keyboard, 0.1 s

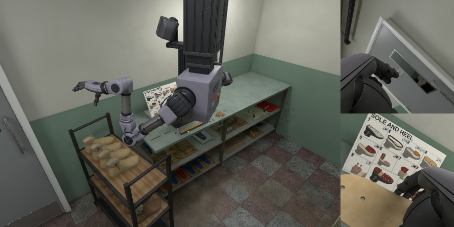R 77 984 1737, -12 99 -1, -44 -4 90, 84, tips 15 -4 124, 25 93 126, 5 97 125, -16 100 121, -37 91 108. L -457 499 975, -65 75 9, 70 64 -32, 96, tips 15 12 123, 26 -105 124, 5 -106 125, -16 -106 122, -40 -102 103. Base. Camera 1232, -2 54 84, 100 3 0

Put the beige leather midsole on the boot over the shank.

R> d1 w11 q1 x15
